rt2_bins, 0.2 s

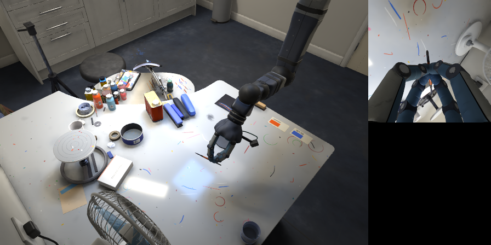R 470 -14 211, 64 -2 -77, 68 -44 58, 0, tips 0 -8 145, 7 -1 146, 1 8 146, -8 0 146. Base. Camera 923 234 953, -51 -44 -74, -66 76 1

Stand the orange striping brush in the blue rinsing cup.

0 133 139 128 143 125 115 255 128 128 128 128 128 128 128 128 128 128 128 128 128 128 128
